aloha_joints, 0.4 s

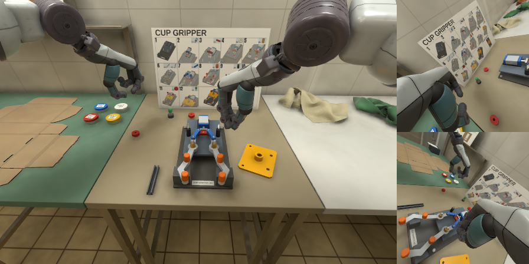R joints 146 52 -98 123 83 -60 38, 662 -79 129, 0 -1 -100, 79 61 0, 0, tips 22 54 152, 33 65 154, 9 63 154. L joints -25 126 64 99 98 -49 14, 823 247 125, 0 0 -100, -87 50 0, 8, tips 24 -38 133, 26 -78 136, 8 -54 93. Torso joints 278. Base. Camera 265 2 391, 80 2 -60, 2 -100 0
[-0.428, 2.195, 1.111, 1.727, 1.708, -0.864, 0.237, 0.06, 0.024, -0.038, 0.133, 0.026, -0.078, 0.136, 0.008, -0.054, 0.093, 2.555, 0.914, -1.705, 2.154, 1.442, -1.049, 0.672, 0.00, 0.022, 0.054, 0.152, 0.033, 0.065, 0.154, 0.009, 0.063, 0.154, 0.278, 0.000, 0.000, 0.000]

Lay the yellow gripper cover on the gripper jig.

[-0.428, 2.196, 1.111, 1.727, 1.708, -0.864, 0.238, 0.06, 0.024, -0.038, 0.134, 0.026, -0.078, 0.135, 0.008, -0.054, 0.093, 2.523, 0.955, -1.698, 2.139, 1.501, -1.009, 0.500, 0.14, 0.022, 0.036, 0.153, 0.036, 0.083, 0.155, 0.009, 0.081, 0.154, 0.278, 0.000, 0.000, 0.000]
